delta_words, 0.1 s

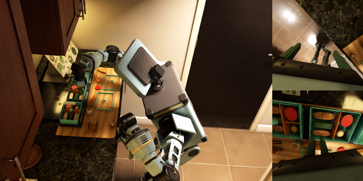R -293 1352 1438, 1 100 -1, -30 1 95, 16. L 17 1238 906, 0 100 0, -50 0 86, 110. Base. Camera 1446, 4 67 74, 100 -6 0

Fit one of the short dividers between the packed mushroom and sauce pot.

R right 19 near 60 ccw 18 L right 0 B500500500
